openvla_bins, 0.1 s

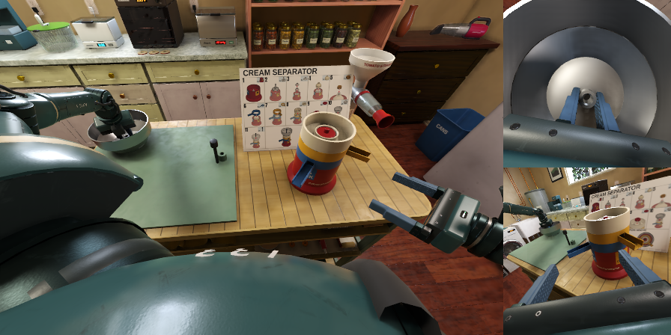R 290 50 400, -64 -44 63, 76 -49 44, 99. L -503 -123 762, -18 41 90, 87 -36 34, 25. Base. Head 31 48. Camera 527, 0 -67 -74

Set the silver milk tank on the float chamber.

128 128 128 128 128 128 230 129 123 121 128 128 128 1 128 128 128 128 128
